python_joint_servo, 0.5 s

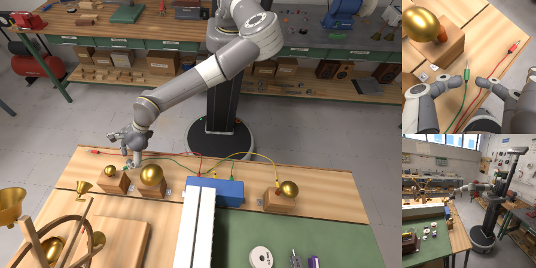R joints -14 81 -62 98 95 37 37, 620 -402 60, 28 -46 -84, -79 -60 7, 25, tips 0 -25 158, 30 125 157, 0 23 160, -30 125 157. Torso joints 909. Base. Camera 999 -61 760, -60 -6 -80, -8 100 -1
arm.servo_j([-0.247, 1.409, -1.080, 1.705, 1.659, 0.645, 0.654])
arm.gripper.move(0.025)
arm.move_thumb(0.000, -0.025, 0.158)
arm.move_index(0.030, 0.125, 0.157)
arm.move_middle(0.000, 0.023, 0.160)
arm.move_ring(-0.030, 0.125, 0.157)
torso.move(0.909)
base.move(0.000, 0.000, 0.000)

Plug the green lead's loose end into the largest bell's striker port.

arm.servo_j([-0.227, 1.450, -1.062, 1.669, 1.716, 0.624, 0.646])
arm.move_thumb(0.000, -0.026, 0.158)
arm.move_middle(0.000, 0.024, 0.159)
